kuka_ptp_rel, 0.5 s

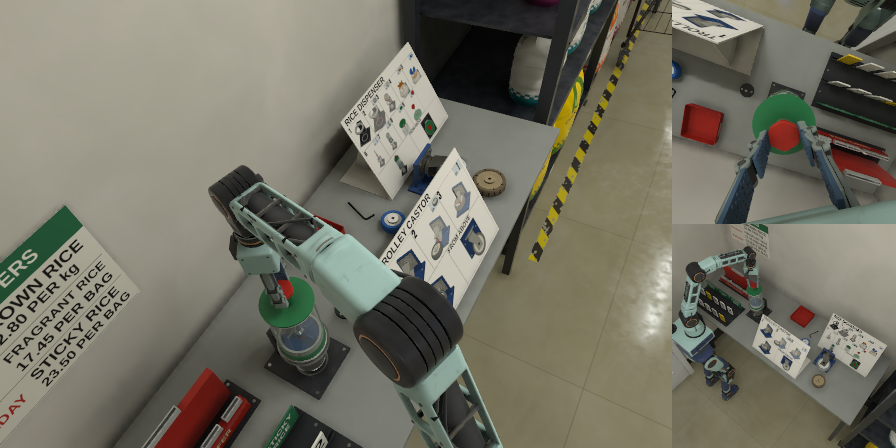R joints 19 19 3 83 -1 79 130, 506 -145 1225, -1 0 -100, -56 83 0, 44. Torso joints 440. Base. Camera 55 163 2046, 41 -47 -78, -84 -52 -13

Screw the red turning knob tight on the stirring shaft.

PTP_REL {A1 0.75, A2 -0.13, A3 0.56, A4 0.18, A5 0.31, A6 -0.23, A7 -4.00}
GRIP(56.4)
